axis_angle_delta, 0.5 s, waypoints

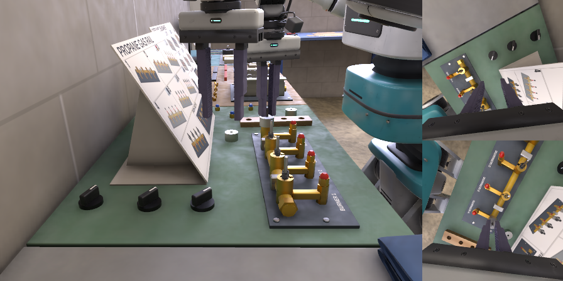R 339 4 88, 0 0 -100, 95 32 0, 13. L 440 200 147, 0 0 -100, 95 -31 0, 47. Base. Camera 431 757 316, 5 -93 -37, -100 -4 -3

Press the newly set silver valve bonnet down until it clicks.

right position: 0.0 0.0 -1.4
left position: 0.0 0.0 0.0
base: 0.0 0.0 0.0
